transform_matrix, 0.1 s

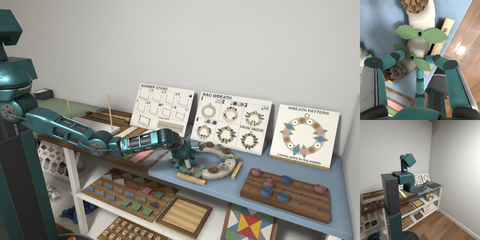R 641 351 905, 8 27 -96, -23 -93 -29, 44, tips 0 -47 153, 20 12 154, -19 11 154. Base. Camera 1048 -525 1535, -42 83 -38, 89 45 0
matrix: 0.970 -0.226 0.083 0.641 -0.241 -0.931 0.274 0.351 0.015 -0.286 -0.958 0.905; gripper: 0.044; thumb: 0.000 -0.047 0.153; index: 0.020 0.012 0.154; middle: -0.019 0.011 0.154
base: 0.000 0.000 0.000

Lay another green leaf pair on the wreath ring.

matrix: 0.970 -0.226 0.083 0.641 -0.241 -0.931 0.275 0.351 0.015 -0.287 -0.958 0.905; gripper: 0.050; index: 0.024 0.015 0.154; middle: -0.023 0.013 0.154
